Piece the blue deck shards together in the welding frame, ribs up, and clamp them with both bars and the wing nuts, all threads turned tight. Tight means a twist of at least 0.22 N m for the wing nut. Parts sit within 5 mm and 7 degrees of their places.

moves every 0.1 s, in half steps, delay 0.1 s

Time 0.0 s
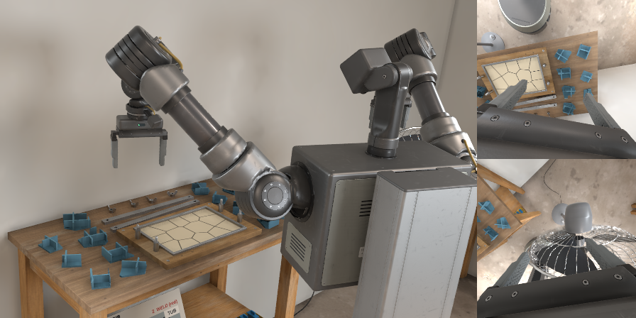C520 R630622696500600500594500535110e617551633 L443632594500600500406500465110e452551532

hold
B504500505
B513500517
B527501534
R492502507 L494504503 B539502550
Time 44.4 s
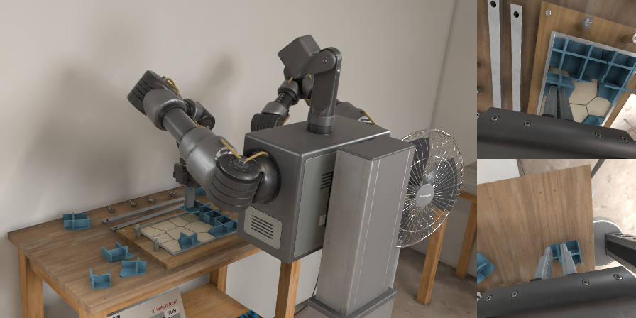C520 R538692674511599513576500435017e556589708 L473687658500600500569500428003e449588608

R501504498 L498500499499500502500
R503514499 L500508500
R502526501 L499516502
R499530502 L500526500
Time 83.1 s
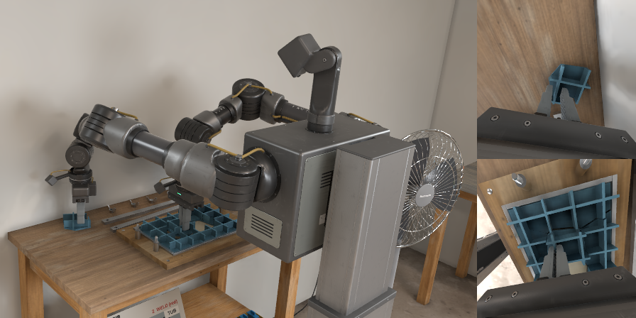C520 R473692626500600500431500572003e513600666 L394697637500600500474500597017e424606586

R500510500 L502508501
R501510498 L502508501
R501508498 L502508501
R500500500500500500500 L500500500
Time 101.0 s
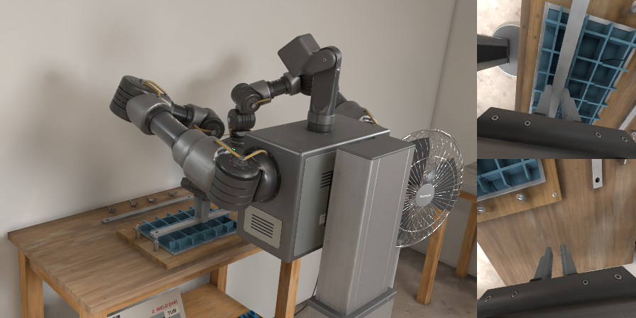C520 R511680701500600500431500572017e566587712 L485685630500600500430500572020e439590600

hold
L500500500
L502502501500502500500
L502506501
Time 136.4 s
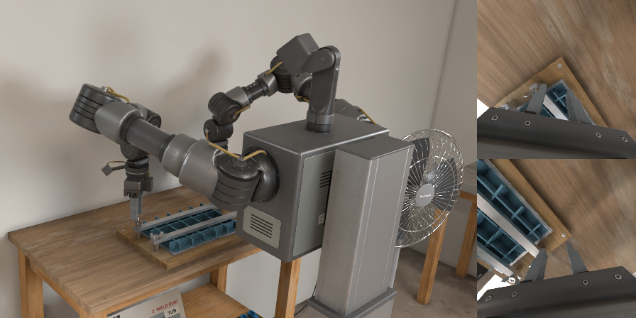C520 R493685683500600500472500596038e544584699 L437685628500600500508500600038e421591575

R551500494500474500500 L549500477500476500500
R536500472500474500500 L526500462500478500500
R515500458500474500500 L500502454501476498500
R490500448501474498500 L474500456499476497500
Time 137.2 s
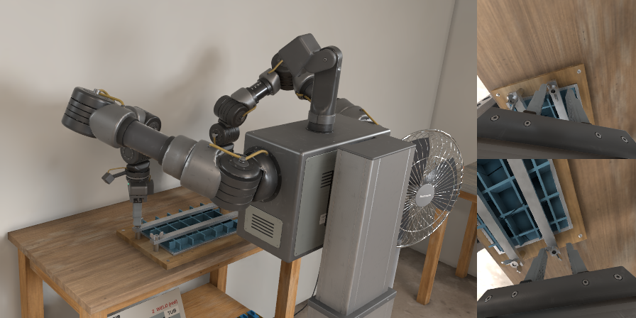C520 R496685674500600500439500579038e544581697 L437685619500600500475500597038e418591567

R459500520500476500500 L468502532499476502500
R482500540499476502500 L495500545499476502500
R505500549499476502500 L520498546499476502500
R526502547500474500500 L541500537502478501500
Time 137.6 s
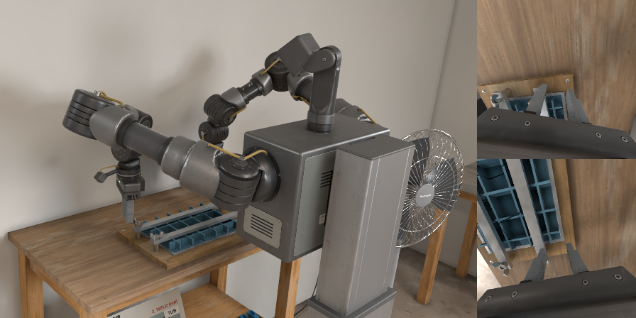C520 R489685677501600500428500569038e539581693 L432685623500600500461500592038e419593569

R540502534500474500500e537506532 L551500519502478501500
R547500515500474500500 L551500499503478499500
R544500490500474500500 L541500480500476500500
R532500468502474501500 L520500461500476500500
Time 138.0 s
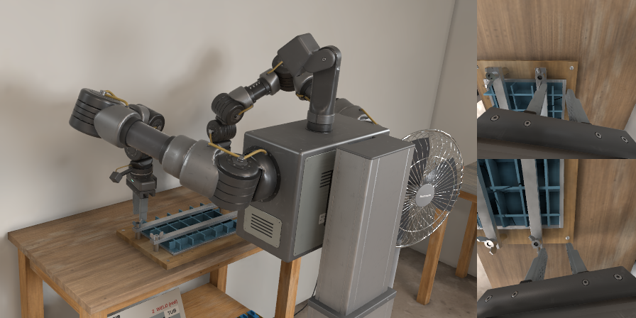C520 R496685683500600500416500554038e545582699 L441685628500600500447499585038e421593575

R515500449501474498500 L496500450499476497500
R491498438501474498500 L471500445499476497500e479500444
R472498440501474498500 L455500454498478499500e483496449
R457498453500474500500 L445500471500478500500
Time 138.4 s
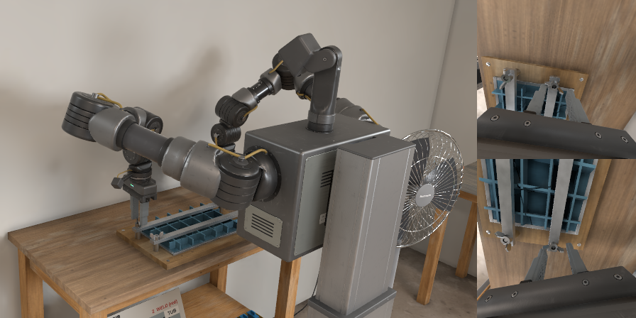C520 R499685676500600501409500541038e545580697 L440685621500600500435500576038e418594568

R452500475498474499500 L447500493500478500500
R456500505497474501500 L460500519500476500500
R466502527499476502500 L477500537499478502500
R485502547499476502500 L499500550499478502500
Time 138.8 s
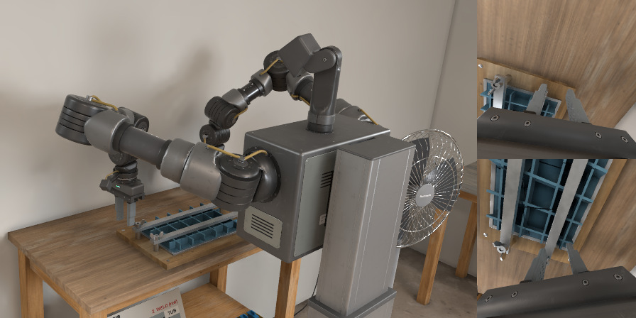C520 R490685671501600500402501522038e537581692 L430685618501600500423500564038e416595563

R503502552500474500500 L520500550500478500500e522488551
R522500551500474500500e529506530 L538500539500476500500e523480545
R535500536502474501500 L546500521500476500500e516486532
R543500508500476500500 L546500496500476500500e506494510
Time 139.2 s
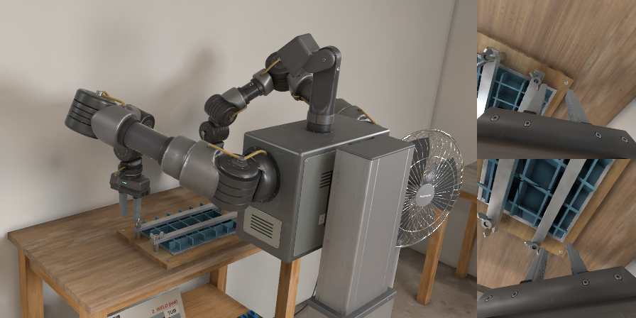C520 R490685680500600500400500505038e540581694 L434685626500600500414500551038e419593571

R543500481500474500500 L535500471500476500500e493502484
R534500455501474498500 L517500450500476500500e483500461
R522500441501474498500 L498500439500478500500
R502500435500474500500 L479500440500478500500
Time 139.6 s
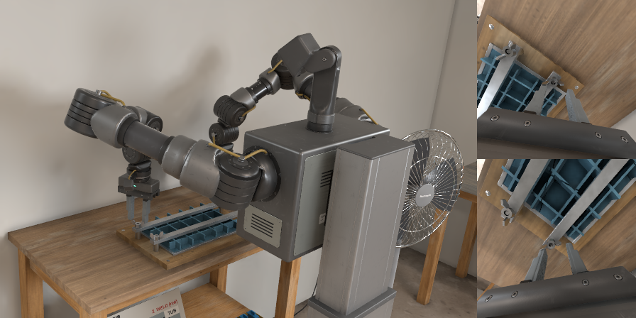C520 R497686676500600500401500488038e544580697 L439686621500600500407500537038e419593570

R485498441500474500500 L464500450500478500500
R468498459500474500500 L456500473500476500500
R458500485500474500500 L457500499500476500500
R455502514498476499500 L463500525498476499500
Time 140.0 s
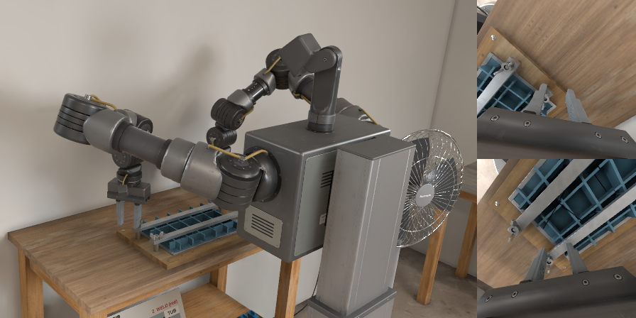C520 R495685666500600501404500471038e539579692 L433685613500600500403500522038e415593560

R466500536498476499500 L477500545500478500500
R481500551500474500500 L496500555500478500500
R498500552501474503500e519504520 L517500551500478500500
R518502545499478502500e528512532 L533500539500478500500
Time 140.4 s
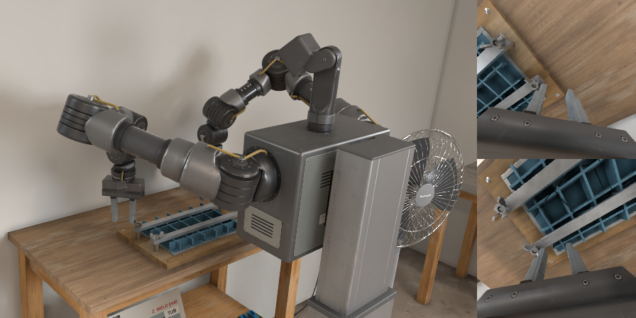C520 R489686671501600500410501457038e536580690 L429686619500600500400500509038e416595564

R535502527500486500500 L543500517499484502500
R548500504 L544500490502490501500
R547500485 L537500470
R535500471500502500500 L523500455500502500500e490492469
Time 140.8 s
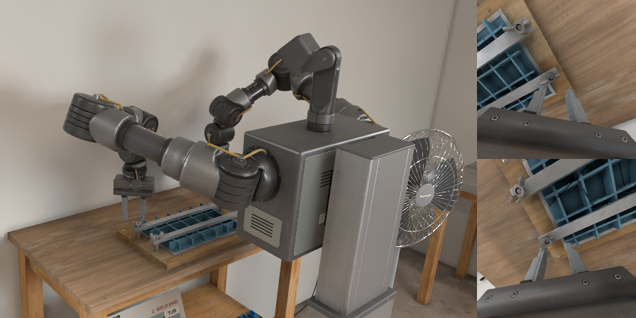C520 R494686677500600500415500448037e542581696 L436686624500600500400500498038e418595570

R518500471500502500481 L509500459500504500480
R510498487 L500500479
R505498503 L502500497
R505498512 L511500504
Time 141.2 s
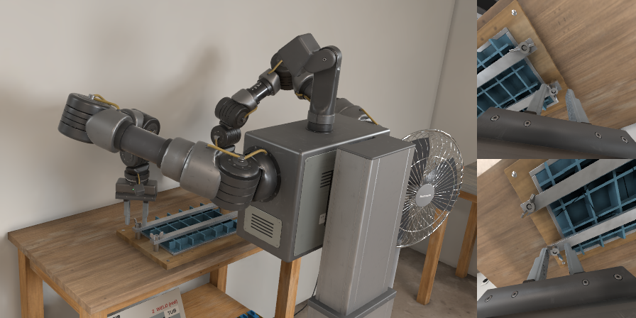C520 R499686673500600500414500449024e544581697 L439686617500600501400500499030e417594565

R506500510500504500500 L515500506
R503500504500514500500 L507500504498504499500
R498500499500536500500 L499498502500524500500
R497500496500572500500 L496498500500560500500
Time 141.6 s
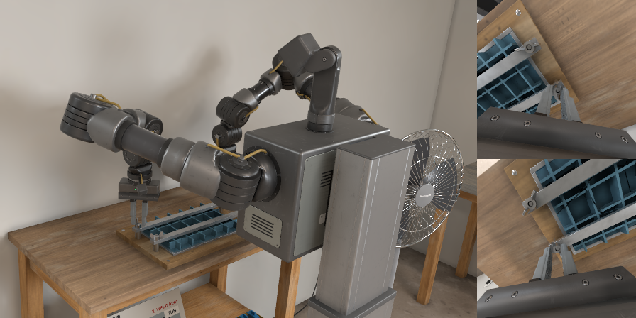C520 R499686675500600500411500454019e545581698 L440686618500600500400500501018e417594567

R499500497500602500500e502514508 L498500499500594500500
R500500500500618500500 L500500500500614500500
R500500500500620500497 L500500500500620500500e505484503
R500500500500620500509 L500500500500620500500
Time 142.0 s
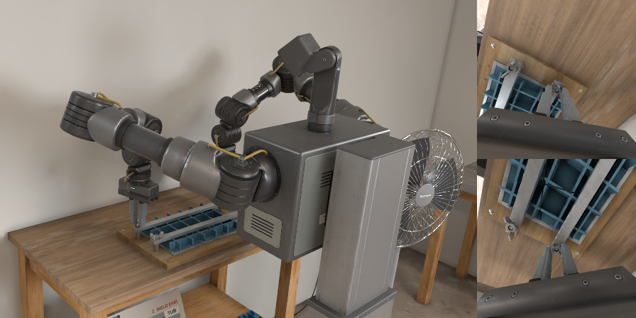C520 R499686674500600500400500508019e545583699 L440686618500600500414500551018e417593567

R500500500499620502500e504518509 L500500500500622500500
R500500500499620502500 L500500500500622500500
R501500498500604500500 L500500500502610501500
R501500498500566500500 L500500500502576501500e503488502
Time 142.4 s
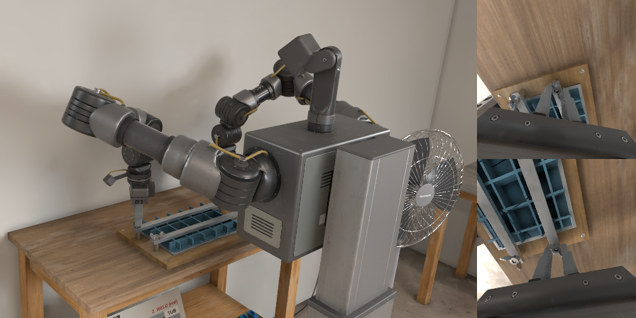C520 R499686674500600500444500583020e546587701 L440686618500600500486500599020e418591567

R500500500500530500500 L501500498500544500500
hold
hold
L501500498500504500500
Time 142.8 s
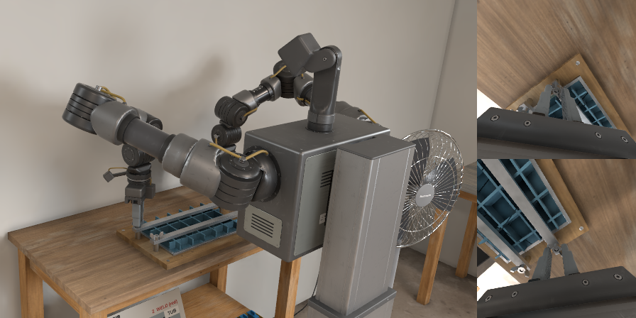C520 R499686674500600500461500592020e546588702 L440686618500600500512500599021e419589568

hold
R500500500500504500539 L500500500500504500539
hold
hold
hold
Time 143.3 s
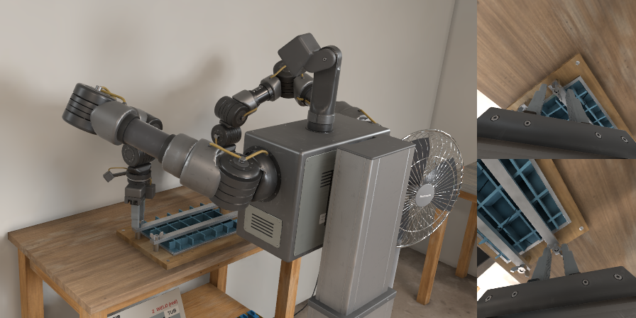C520 R499686674500600500461500592029e546588702 L440686618500600500513500599045e419589568

hold
hold
hold
R501492498 L501490498
R503480499 L501478498
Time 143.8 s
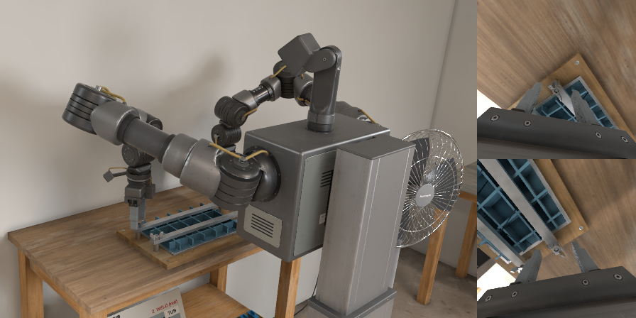C520 R499686674500600500462500593060e546588702 L440686618500600500514500599060e419589568

R515450502 L499450486
R533422502e544442504 L498422467
R569398504e576422511 L493398432
R599394503e605420518 L491394401
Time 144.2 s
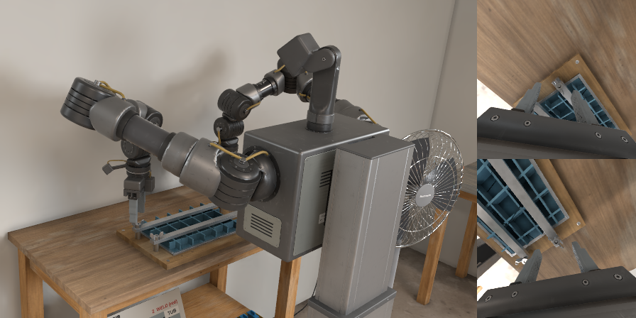C520 R502678675500600500462500593060e550582702 L439677616500600500514500599060e419584563

R604408503e609434518 L490410396e504446378
R585432504e591452510 L492432415e515448400
R553460504 L494460449e515462440
R522484506 L496484479e509480475
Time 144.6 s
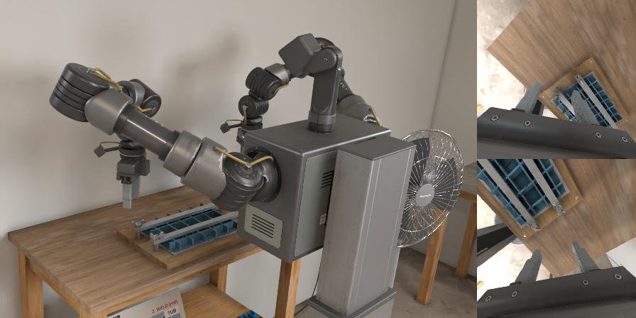C520 R518661675499600501462499592060e570569705 L438661599499600501514499599060e420573541

Le502494497
R499502502 L498502499
hold
hold
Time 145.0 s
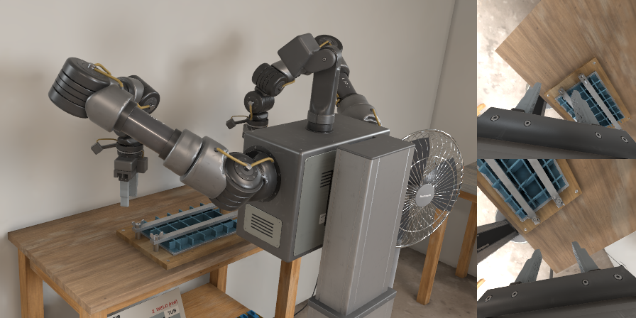C520 R522658676500600500462500593060e573568705 L437658595500600500514500599060e421570538

hold
hold
hold
hold
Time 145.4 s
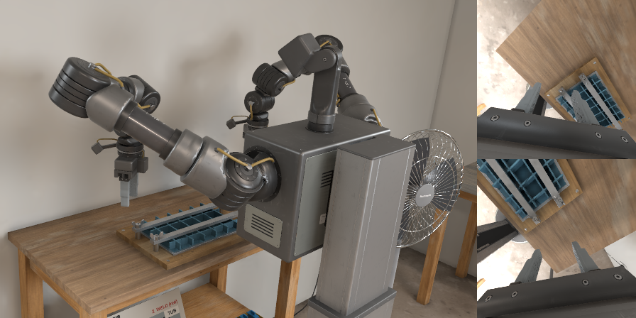C520 R523658676500600500462500593060e573568705 L438658595500600500514500599060e421570538

L500500500
hold
hold
hold
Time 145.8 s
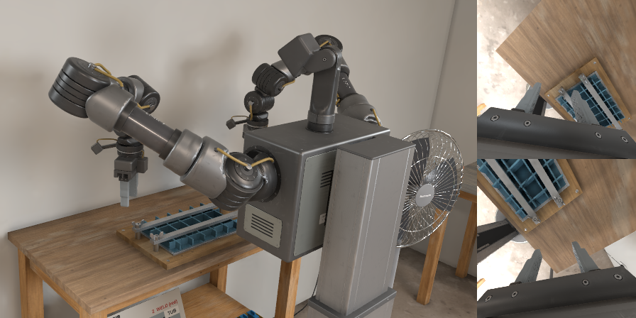C520 R523658676500600500462500593060e573568705 L438658595500600500514500599060e421570538

hold
hold
hold
hold
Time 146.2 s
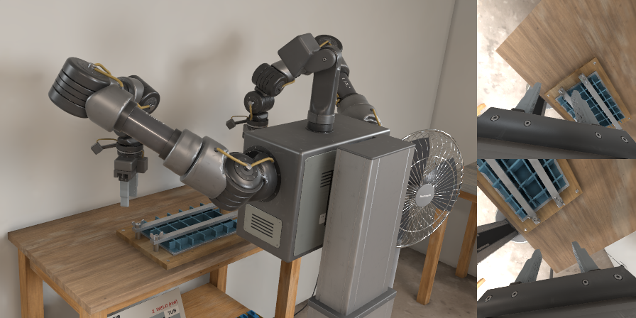C520 R523658676500600500462500593060e573568705 L437658595500600500514500599060e421570538

hold
hold
hold
hold
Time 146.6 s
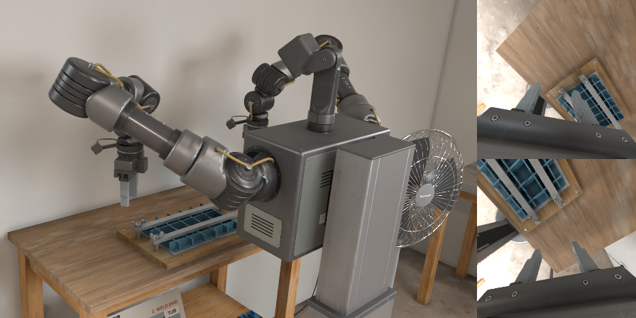C520 R523658676500600500462500593060e573568705 L438658595500600500514500599060e421570538

done
